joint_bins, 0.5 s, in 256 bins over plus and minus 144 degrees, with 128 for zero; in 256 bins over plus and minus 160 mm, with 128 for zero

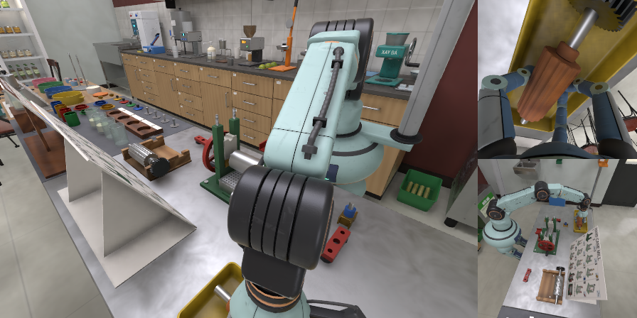R joints -18 55 46 -3 65 16, 639 213 31, 6 3 -100, 100 5 6, 36, tips 0 -46 147, 7 15 139, -7 15 139. Torso joints 208. Base. Camera 751 278 424, -61 -59 -52, -69 72 -1

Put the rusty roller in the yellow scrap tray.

128 129 128 128 128 128 99 128 86 140 148 155 139 108 155 139 128 128 128 128
